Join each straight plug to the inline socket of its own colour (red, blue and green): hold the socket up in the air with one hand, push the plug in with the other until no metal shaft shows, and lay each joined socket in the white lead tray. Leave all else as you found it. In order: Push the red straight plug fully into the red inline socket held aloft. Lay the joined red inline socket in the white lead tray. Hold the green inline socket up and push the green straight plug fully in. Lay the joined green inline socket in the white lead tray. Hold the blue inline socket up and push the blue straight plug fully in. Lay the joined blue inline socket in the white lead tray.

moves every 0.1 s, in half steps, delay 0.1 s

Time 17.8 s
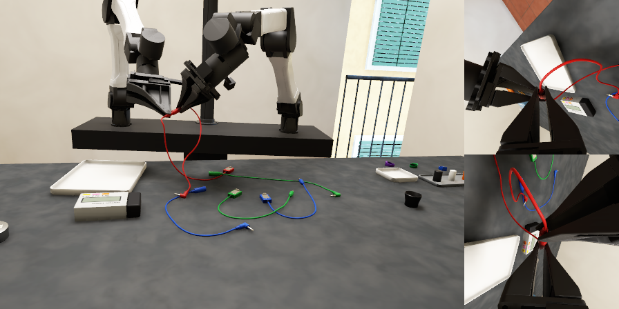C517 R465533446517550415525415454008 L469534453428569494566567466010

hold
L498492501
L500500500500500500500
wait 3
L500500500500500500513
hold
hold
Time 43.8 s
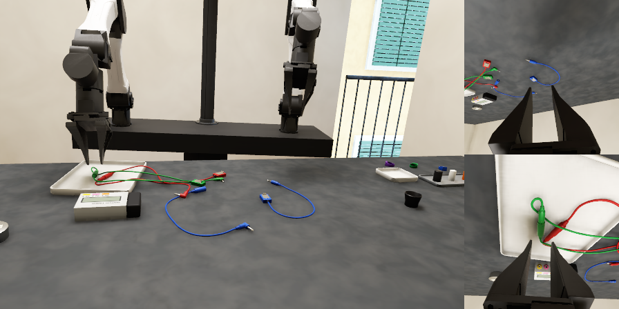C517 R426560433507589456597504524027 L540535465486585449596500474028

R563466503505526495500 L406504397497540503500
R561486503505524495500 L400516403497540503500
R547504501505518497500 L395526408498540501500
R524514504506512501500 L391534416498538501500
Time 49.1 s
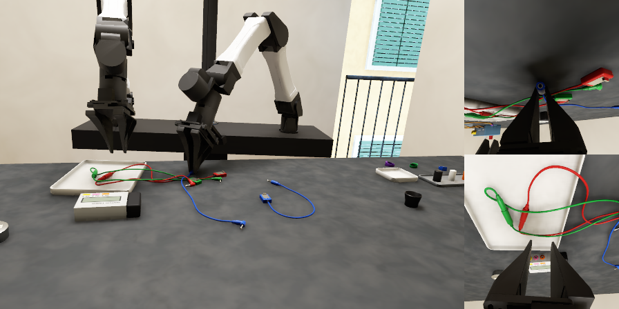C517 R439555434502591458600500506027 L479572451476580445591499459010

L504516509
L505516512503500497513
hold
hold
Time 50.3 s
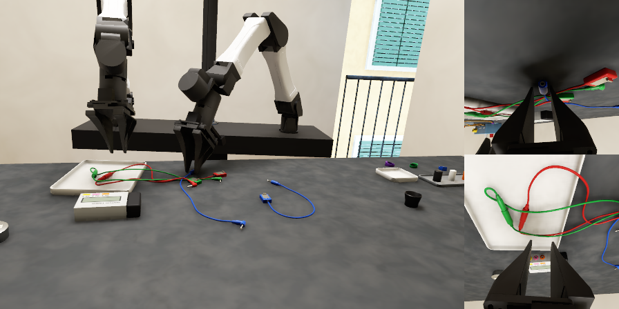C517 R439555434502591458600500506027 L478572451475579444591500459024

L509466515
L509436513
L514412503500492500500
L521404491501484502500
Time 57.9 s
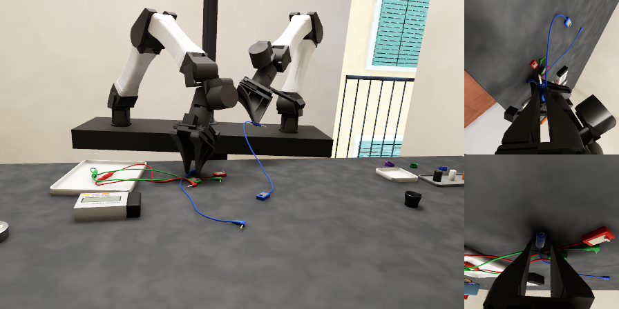C517 R481570449479582446594501465027 L518545476463561431520432429008

hold
hold
hold
hold
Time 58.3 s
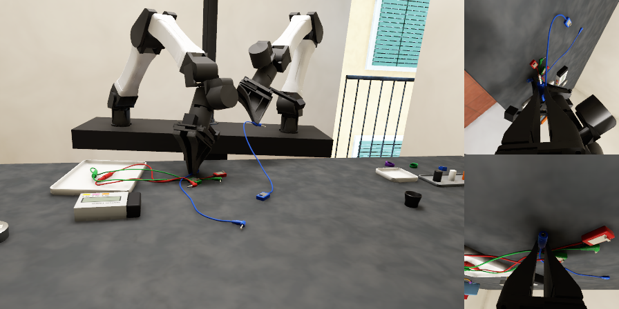C517 R480570449479581446594501465010 L518545476463561431520432429008

hold
R493504502
R495486503
R500460502506498499500
R506436499507492496500 L496498499498502500500
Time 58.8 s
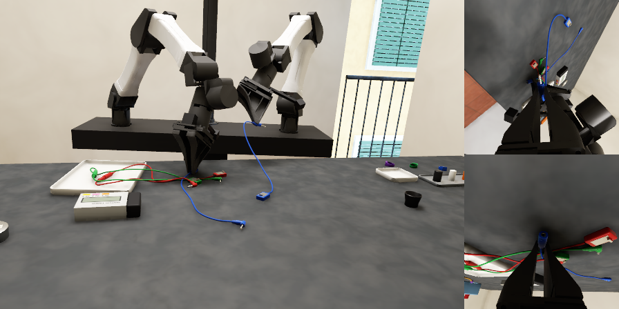C517 R480569450477582448593503465010 L518545476463561431520432429008

R519432505515482489500 L486496497495506497500
R524438512525472483500 L475494492489512493500
R529454517534460478500 L454492485482522489500
R532470520538452472500 L437488478475532486500
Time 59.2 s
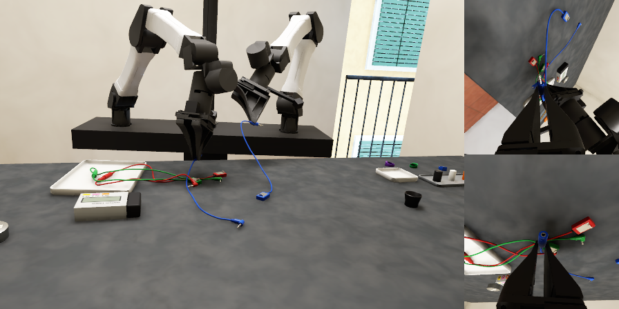C517 R483560452490590458598501479010 L515544475460560430514429431008

R534482523539446468500 L417484478466540479500
R532490522535446465500 L402480480458546477500
R527492523534444463500 L390476487454548478500
R523486522528446460500 L390472494453546480500
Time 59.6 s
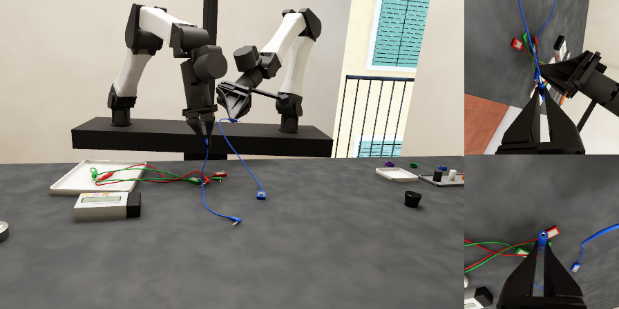C517 R490555457523596482597479513010 L499542472448550430486415449008

R522476518523446456500 L398474498455540481500
R521466513518448451500 L412476497460534486500
R521456507511450445500 L434480494469526490500
R519452505508454442500 L453484489477518494500
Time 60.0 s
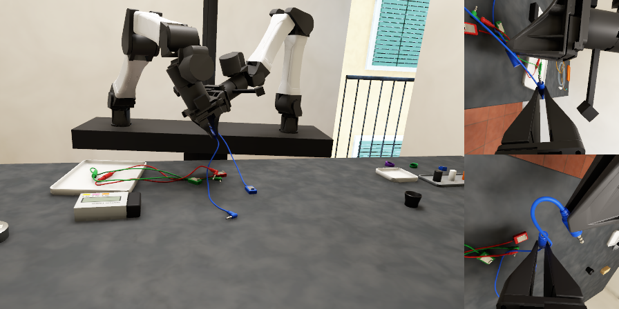C517 R494549460553584509575448541010 L481538471436539433465408480008

R516448502503458439500 L473490485
R513446499499462436500 L483494484494506501500
R507446498497468437500 L490494489
R505448497496474441500
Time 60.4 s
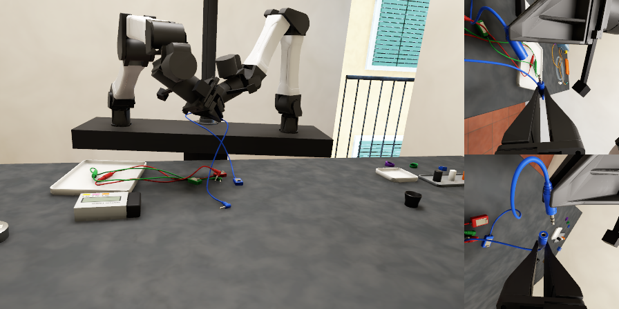C517 R497538460578556528534425557010 L477538469433536435462408488008

R500462500495480453500
R499474504496486464500
R498492508499492479500
R497504512500496490500
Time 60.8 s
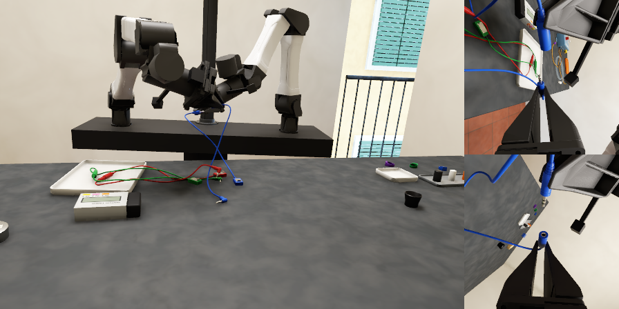C517 R498530460587533536504422563010 L477538469433536435462408488008

hold
hold
hold
hold
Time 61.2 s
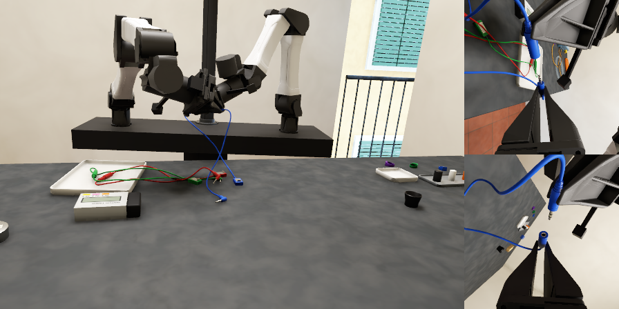C517 R498534461587532537504421561010 L477538469433536435462408488008

hold
hold
hold
hold
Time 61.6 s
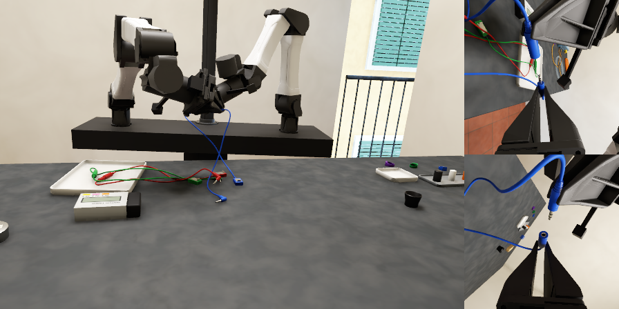C517 R498534461587532537504421561010 L477538469433536435462408488008

hold
hold
hold
hold
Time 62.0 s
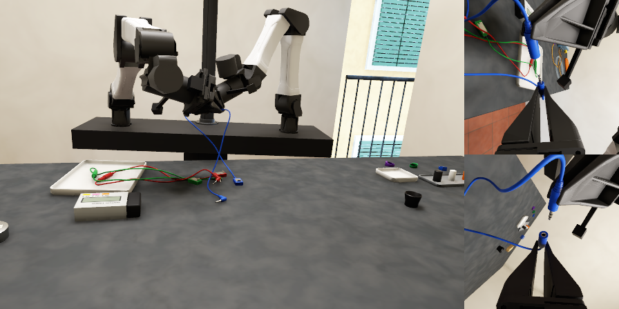C517 R498534461587532537504421561010 L477538469433536435462408488008

hold
hold
hold
hold
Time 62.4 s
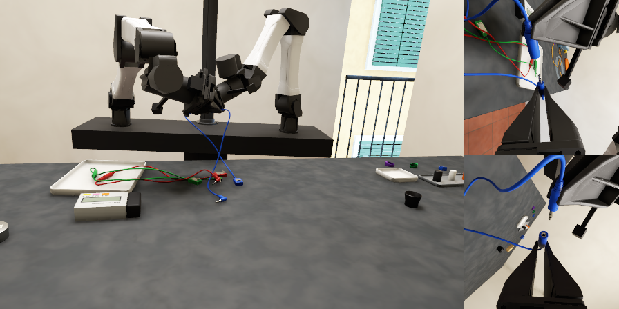C517 R498534461587532537504421561010 L477538469433536435462408488008

hold
R498480500497504495500 L500494490498496501500
R499482496499508496500 L505494487498494501500
R497486495501510496500 L513494482497492503500
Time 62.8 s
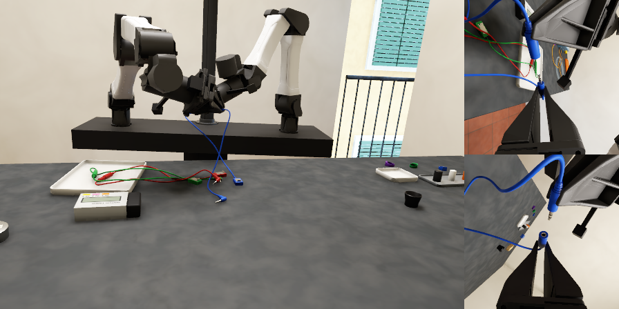C517 R498534461588532536504421561010 L478538469434536434462408488008

R495490495501510496500 L517492481497490503500
R494490499500508498500 L518494486
L515496491
L512496495
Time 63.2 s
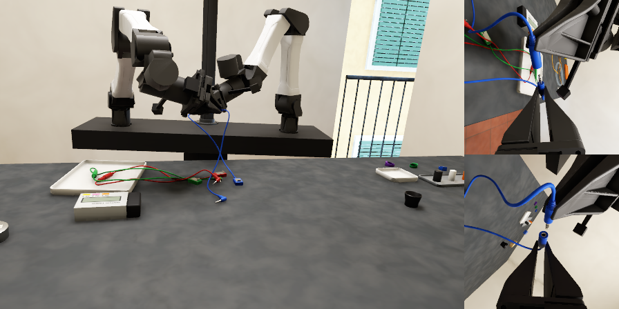C517 R497534460590531531507420559010 L480537466437535431463408487008

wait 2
R498488500
hold
L508494494497498497500
L511494490495498495500
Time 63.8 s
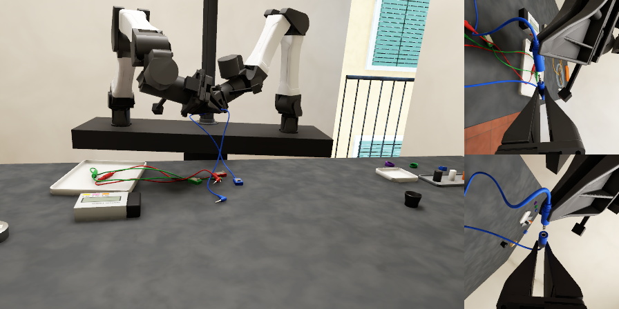C517 R497534460590531531507420559010 L481538466437535431463408487008

L511494488495498495500
L509492490495498497500
L508492492
hold
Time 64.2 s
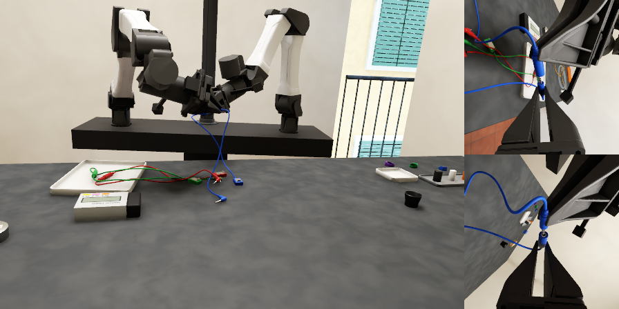C517 R497534460590531531507420559010 L482537465439536430460409489008

hold
R497494503502500500500 L513490489498494501500
R496502507506500501500 L520488484496490501500
R492504508507502504500 L533482475496484501500
R489508510509502504500 L545476468493478502500
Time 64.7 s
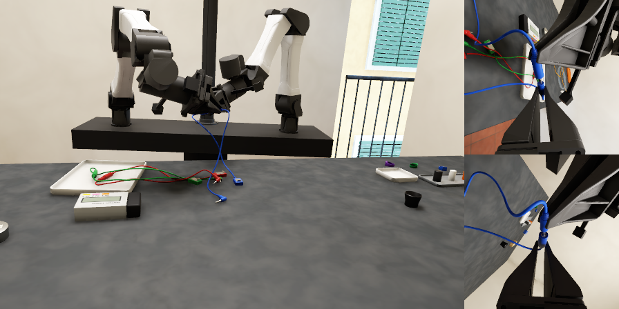C517 R497534460590531531507420559010 L483537464439535429460409489008

R486512515515502506500 L559468459491472504500
R481514518517502506500 L572460450488466505500
R481514520518504509500 L572458450486466505500
hold
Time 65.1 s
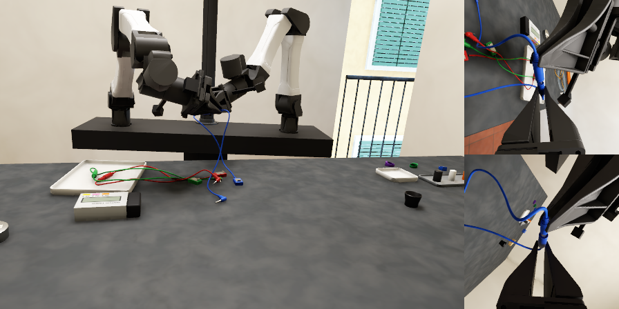C517 R497534460590529531505420559010 L484537463440535428461409488008

hold
hold
R473522524527504517500 L588448443483456502500
R468526531532504520500 L611438434479446503500
R463532534538504522500 L632430425474436504500
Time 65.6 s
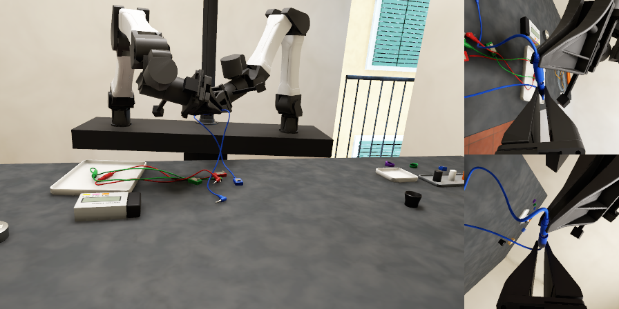C517 R498534460591529531505420559010 L485537463440535428461409487008

R458536539543506525500 L652420416470424503500
R452542544551506529500 L672412410466414504500
R447548549554508534500 L690404406464406504500
R447550549555508534500 L692402405464404504500
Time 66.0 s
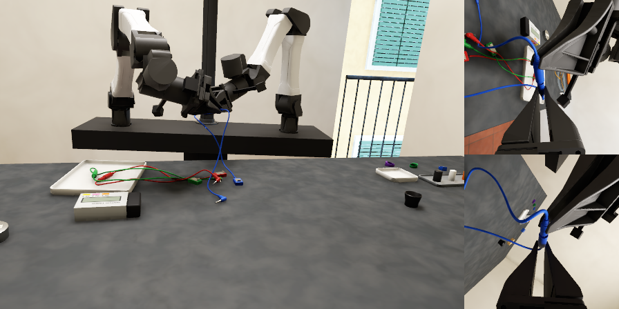C517 R497534461591528531505419559010 L485536462441535427461409487008

L689406408464406504500
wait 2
R457544541547508528500 L663416416468420503500
R463540532539506524500 L638426425472432504500
R469532525532506522500 L613436433477444503500
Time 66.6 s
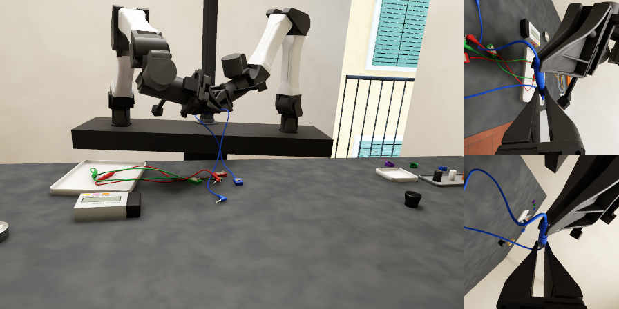C517 R497534461591528532505419559010 L486536462441535427461409487008

R477524519525504516500 L588446443481456503500
R484516515519504513500 L564458456485468503500
R489508510512502509500 L542470471489480502500
R497500503505502505500 L518482486495492503500
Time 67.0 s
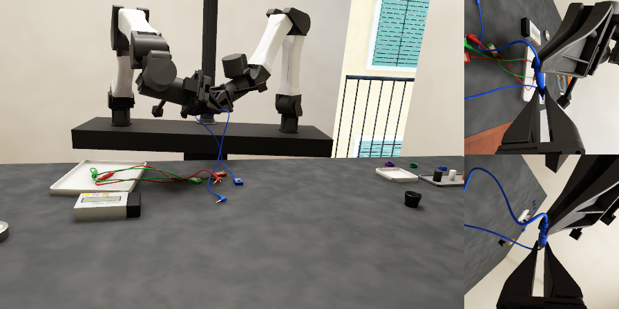C517 R497534460591528531505420560010 L485537462440536429461409487008

R502492499500500500500 L498494501500504502500
R507486496495500497500 L482502516503512503500
R510480492491498494500 L471508526506516501500
R508480492489498493500 L471508526508518502500
L476508521506516501500
R503484495495500497500 L489502512504508501500
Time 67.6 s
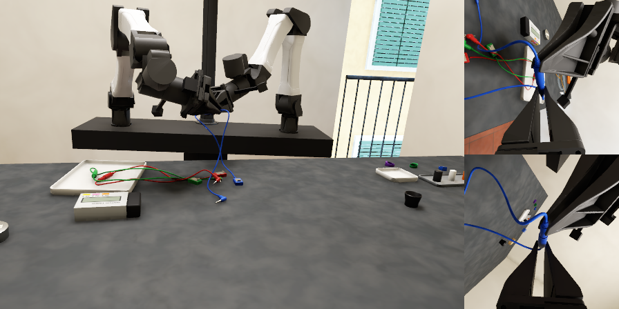C517 R498534460591529531505421561010 L484537463437536431461409488008

R500490498499500498500 L500496500500500502500
R502492500500500498500 L502494499500498502500
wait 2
L500496500500500502512
R500492500
hold
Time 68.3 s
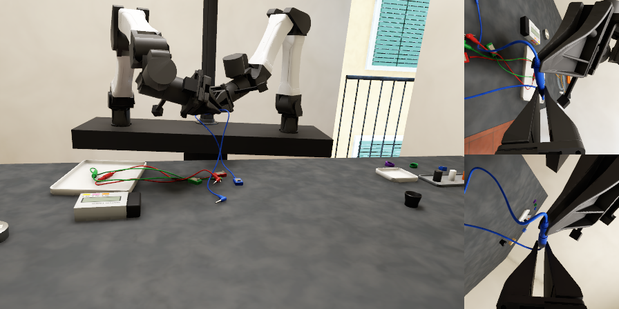C517 R498534460591529530505420560010 L485537463438536430462409487016

R501492502
hold
L503494505
L505492512500500500500
L511490521
R500494500498500500500 L517488531502498500500
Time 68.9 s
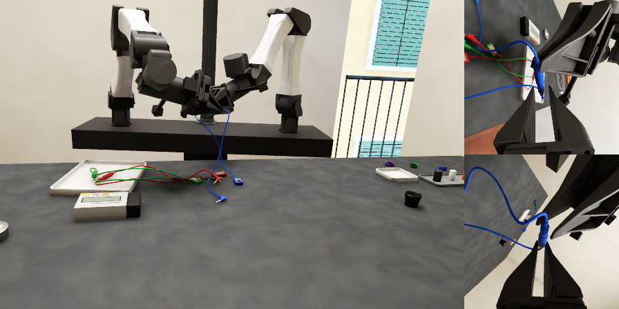C517 R498534460591529530505420560010 L485536464438536430461409488020

R495500495495504505500 L527494531509494504500
R486508482491510510500 L540502522517486506500
R475522469487518521500 L554512505528476511500
R458530453482528531500 L564518489537468517500
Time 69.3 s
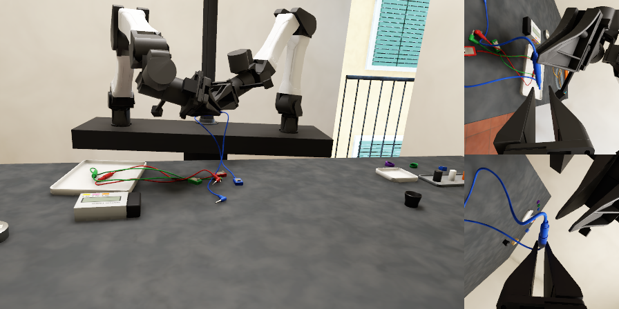C517 R497536459590533528510422562010 L490534468440537429465408482020

R440536436476536539500 L576520475542458523500
R423538428473542543500 L578512468543454527500
R409536424472546547500 L579506470540452528500
R400532428474548547500 L580504476538450530500
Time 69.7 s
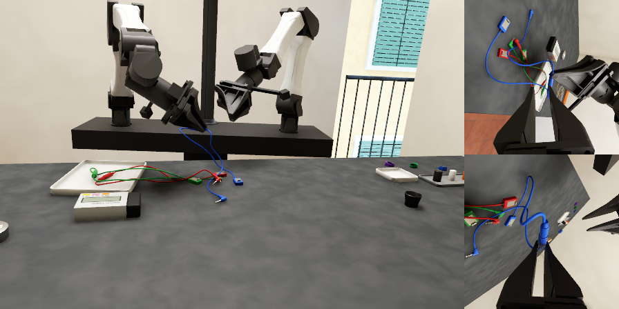C517 R486545448582558504541437566010 L503540465452550428486415450020

R393522431472548547500 L577504488538448530500
R382514436472550547500 L576502494538446532500
R374506442475550545500 L574496500536446531500
R370500450475548543500 L571494505532446530540
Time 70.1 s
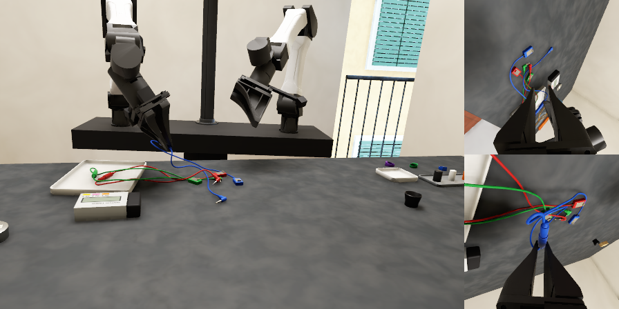C517 R465553435554579470577468555010 L519542463467562429523432431020

R374500461478544538500 L562490509528450529500
R378506470482538533500 L551490510522458526500
R392520480486528523500 L535488509516468518500
R407534485490518516500 L523488506509478513500
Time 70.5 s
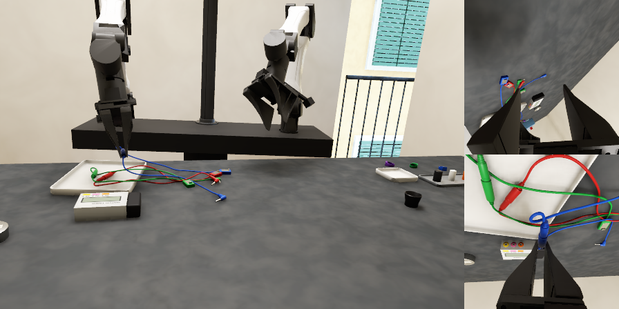C517 R441556428519584449595498532010 L531543465478571433558454433060

R424542492 L512488501504488507500
R440544494
R454544495
R467542500
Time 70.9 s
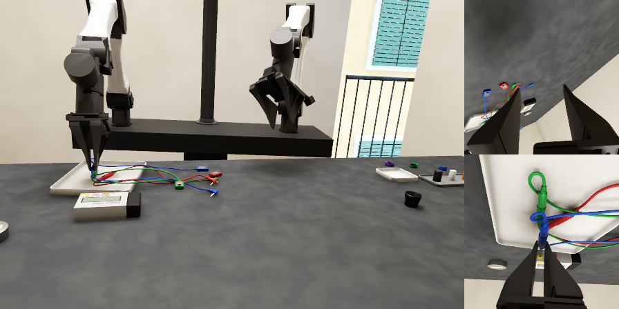C517 R426564426510582444597505524010 L535542466482573435566460436060

R479538503501500502500
R486532507
R490524506
hold
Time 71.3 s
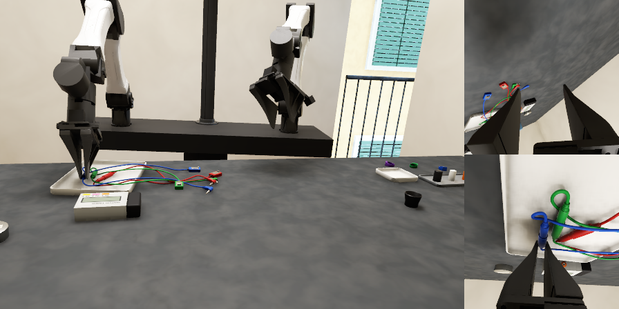C517 R422568425509581443597506524010 L535542466482573435566460436060

R493514504
hold
R493514504504500501510
R493514504504500501506
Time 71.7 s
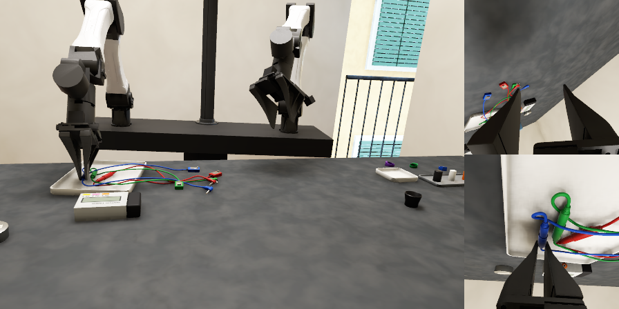C517 R422568425509581443597506524010 L535542466482573435566460436060

R495514505
hold
hold
R497502505502500500500
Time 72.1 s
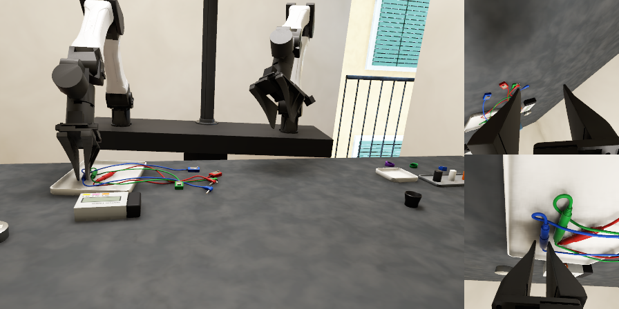C517 R421568425509582443597506524016 L535542466482573435566460436060

R497490505
R496466507
R496438507500500500540
R491406510494500499540
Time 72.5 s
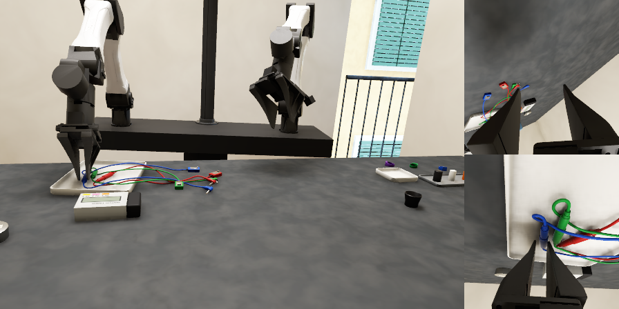C517 R421568427509583445597506524016 L535542466482573435566460436060

R481388518492498498538
R466386537
R456394555
R452414571
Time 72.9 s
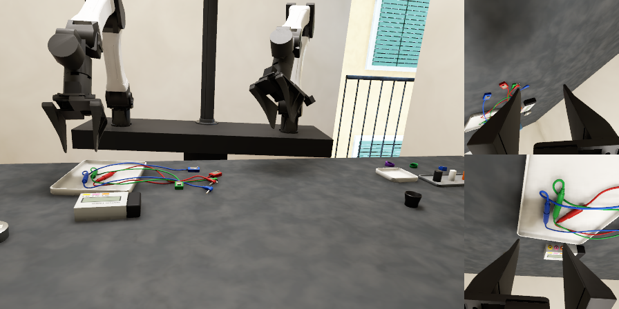C517 R417551432509582444597506524060 L535542466482573435566460436060

R454438577500500500500
R465462566
R478476548
R489488528502498500500
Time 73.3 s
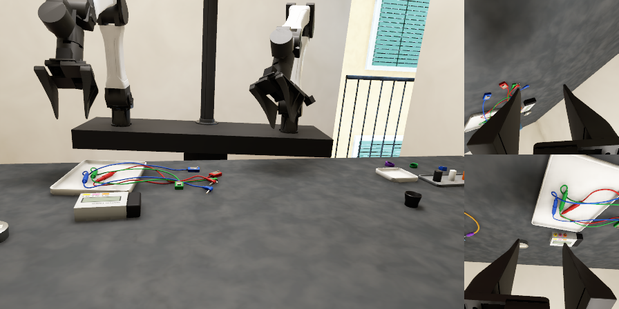C517 R409537444509581442597506523060 L535542466482573435566460436060

R496494516
hold
hold
hold
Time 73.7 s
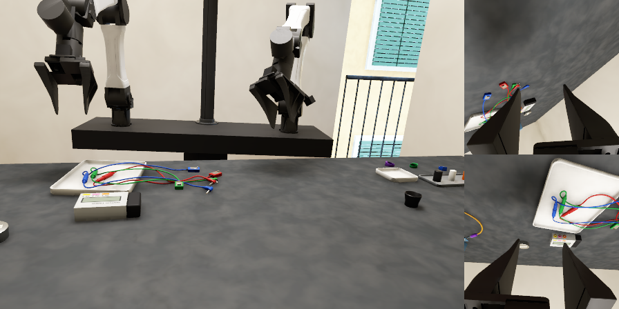C517 R407536446509582443597506524060 L535542466482573435566460436060

hold
hold
hold
hold
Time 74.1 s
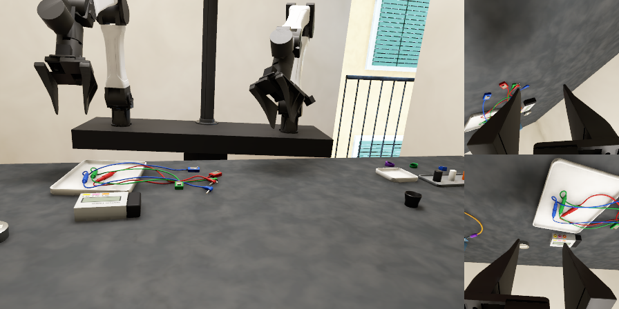C517 R407536446509582443597506524060 L535542466482573435566460436060

hold
hold
hold
hold
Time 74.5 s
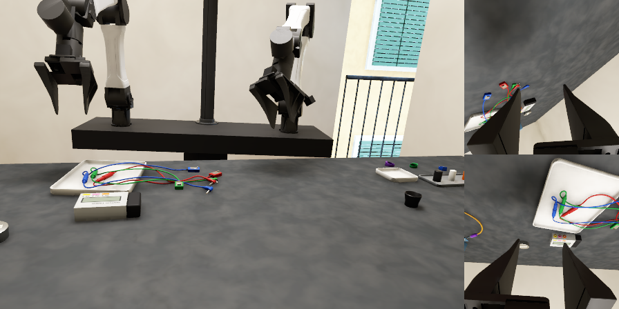C517 R407536446509582443597506524060 L535542466482573435566460436060

done
